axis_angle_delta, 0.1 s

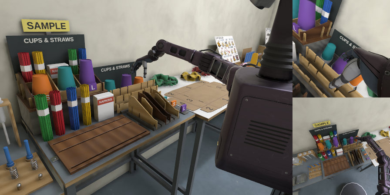R 614 -432 166, 12 23 -96, 99 -11 10, 76, tips 13 -5 104, 18 83 106, 3 84 105, -10 84 102, -24 84 88. Base. Camera 116 448 452, 41 -82 -39, -88 -47 5

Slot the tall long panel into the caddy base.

position: 1.7 -0.7 -2.4; rotation: -0.88 0.28 -0.38 0.2; gripper: 5.5; thumb: 0.0 1.2 0.0; index: 0.0 -1.1 0.0; middle: 0.0 -1.2 0.0; ring: 0.0 -1.1 0.0; little: 0.0 -0.7 0.3
base: 0.0 0.0 0.0
